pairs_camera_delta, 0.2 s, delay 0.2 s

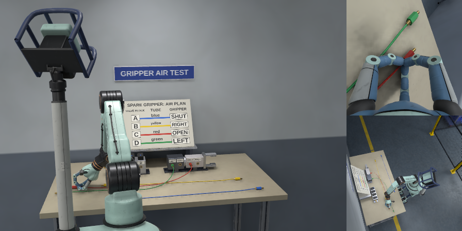R -500 375 1833, -67 73 16, -40 -54 74, 1, tips 0 -9 133, 6 3 130, -8 6 133. Base. Camera 804, 0 -97 -24

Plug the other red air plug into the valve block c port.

position x=+8 y=-31 z=-5 rotation rx=+0.0 ry=+4.6 rz=+1.6 grip=-1 thumb thumb_x=+0 thumb_y=+4 thumb_z=-3 index index_x=-3 index_y=-1 index_z=-1 middle middle_x=+5 middle_y=-5 middle_z=-4 | base forward=+0 left=+0 turn_left=+0.0
